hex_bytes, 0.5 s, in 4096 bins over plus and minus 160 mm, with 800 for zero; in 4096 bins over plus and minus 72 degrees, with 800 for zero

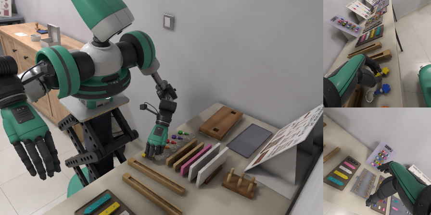R -258 421 440, 0 100 0, 74 0 -68, 96, tips 15 -12 123, 21 106 124, 4 106 125, -13 107 122, -28 104 102. L 0 717 785, -9 100 -4, 28 6 96, 7, tips 14 -35 124, 23 -57 125, 6 -57 124, -10 -43 56, -22 -41 51. Base. Camera 738, 3 52 85, 100 -6 0

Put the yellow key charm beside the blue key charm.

8008008008008008000008008008008008008008008008008008008008008008007FC80081C800800800FFF800800800800800800800800800800800800800800800800800800
